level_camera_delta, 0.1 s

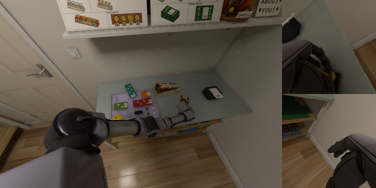R 352 655 -241, 0 100 0, 84 0 55, 96, tips 15 -12 123, 26 105 124, 5 106 125, -16 106 122, -40 102 103. L 403 794 339, -1 100 0, -95 -1 -30, 7, tips 15 -30 108, 22 -60 109, 5 -45 64, -12 -42 58, -28 -39 52. Base. Head 65 54. Camera 802, 0 80 59, 100 0 0

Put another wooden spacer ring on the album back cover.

R500500500t500500500 L499505500500500500493t500497499i500504498m500500500r500500500l500500500 B500500500
